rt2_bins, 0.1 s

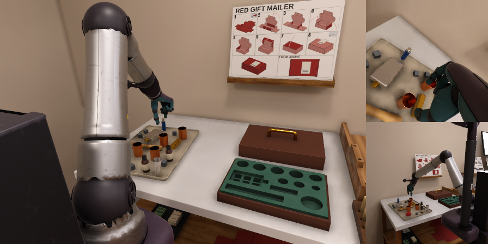R 621 206 139, 0 0 -100, 100 0 0, 35, tips 15 12 124, 15 81 125, 6 43 74, -10 40 66, -22 39 60. Base. Camera -203 -313 521, 82 42 -39, 42 -90 -7

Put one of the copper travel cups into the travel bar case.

0 128 128 121 128 128 128 163 128 128 128 128 128 128 128 128 128 128 128 128 128 128 128 128 128 128
